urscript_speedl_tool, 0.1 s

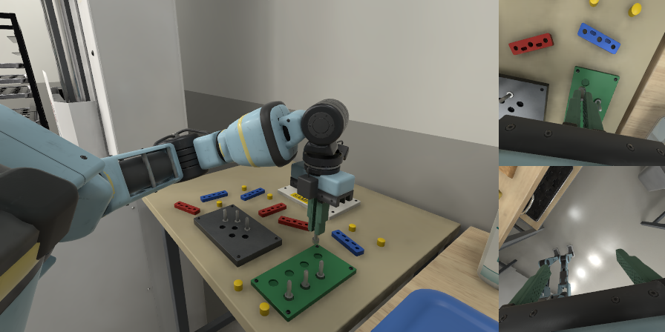R 102 92 -374, 0 100 0, 1 0 -100, 110. L 127 309 466, 0 100 0, 59 0 -81, 6. Base. Camera 388, -1 36 93, 100 2 0

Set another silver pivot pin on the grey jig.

speedl(in_tool([0.000, 0.000, 0.000, 0.00, 0.00, 0.00]), a=5) # right
rq_move(0) # right
speedl(in_tool([-0.091, -0.202, -0.025, 0.00, 0.00, 0.00]), a=5) # left
rq_move(255) # left
set_base([0.000, 0.000, 0.00])
